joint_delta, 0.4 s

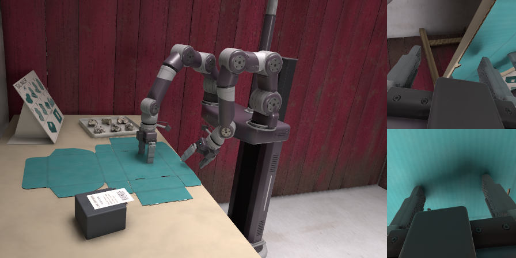R joints -19 47 19 82 -1 30 21, 486 -41 15, 2 0 -100, -2 -100 0, 94. L joints -5 10 68 114 142 44 -58, 309 71 15, 35 -46 -81, 91 -3 41, 94. Torso joints 671. Base. Camera 973 1092 551, -51 -80 -30, -86 50 11

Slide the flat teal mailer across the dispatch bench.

R500495507511509492495501 L500502502497502500499500 B500500500
